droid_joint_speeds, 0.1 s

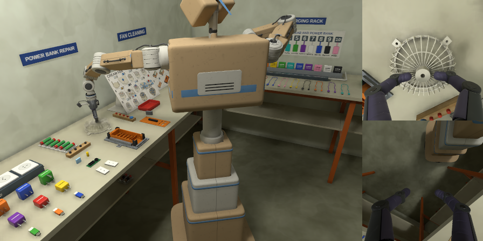R joints 114 43 -115 128 -73 8 83, 310 -278 1048, 0 0 -100, 1 100 0, 52, tips 0 -35 146, 0 34 147. L joints 80 64 -118 44 -58 22 -84, 314 661 899, 0 0 -100, 95 32 0, 42, tips 0 29 130, 0 -29 131. Torso joints 614. Base. Camera -1121 271 1587, 89 -9 -46, -12 -99 -4

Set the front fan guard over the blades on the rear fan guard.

[-0.04, -0.01, -0.02, -0.01, 0.02, -0.04, -0.01, 0.59, 0.000, 0.000, 0.000, 0.000, 0.000, 0.000, -0.06, -0.03, -0.01, -0.04, 0.05, 0.03, 0.02, 0.67, 0.000, 0.000, 0.000, 0.000, 0.000, 0.000, 0.014, 0.000, 0.000, 0.00]
